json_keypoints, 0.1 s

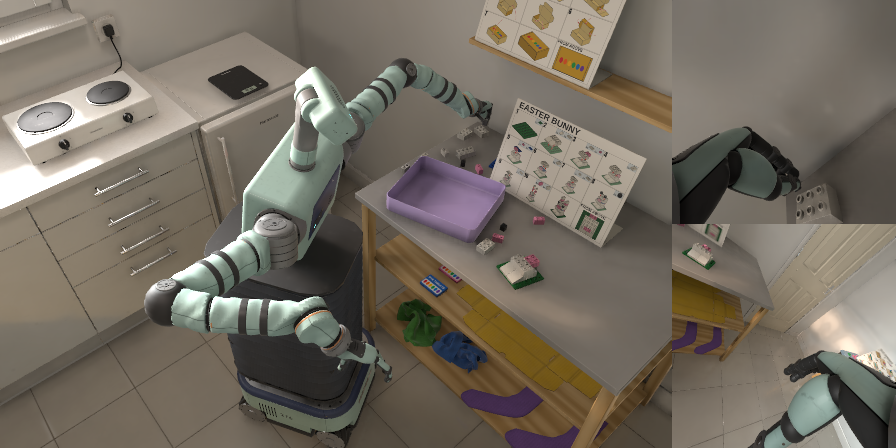R 378 -419 213, 0 0 -100, 99 17 0, 81, tips 13 -10 103, 18 89 104, 3 90 105. L 423 800 60, 10 29 -95, -32 -89 -31, 0, tips 13 -33 105, 18 -42 105, 3 -42 106. Base. Camera 611 -1044 1298, -29 66 -70, 93 36 -5
{"right": {"points": [378.5, -418.6, 332.5, 328.8, -427.4, 212.6, 427.9, -410.1, 212.5], "thumb": [12.7, -10.5, 103.3], "index": [17.8, 89.1, 104.2], "middle": [3.4, 89.7, 105.2]}, "left": {"points": [411.3, 765.2, 174.6, 420.2, 791.2, 57.4, 426.6, 809.0, 63.5], "thumb": [12.9, -33.0, 105.0], "index": [17.8, -42.3, 105.4], "middle": [3.4, -41.9, 105.7]}, "base": [0.0, 0.0, 0.000]}

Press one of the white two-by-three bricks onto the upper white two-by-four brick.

{"right": {"points": [378.7, -418.7, 332.5, 328.9, -427.3, 212.7, 428.0, -410.0, 212.4], "thumb": [12.6, -10.3, 103.3], "index": [17.8, 89.0, 104.3], "middle": [3.4, 89.6, 105.3]}, "left": {"points": [410.6, 764.4, 165.0, 419.4, 790.3, 47.7, 425.9, 808.2, 53.9], "thumb": [13.4, -40.9, 101.9], "index": [17.2, -36.8, 103.4], "middle": [3.4, -39.3, 104.1]}, "base": [0.1, 0.1, 0.000]}
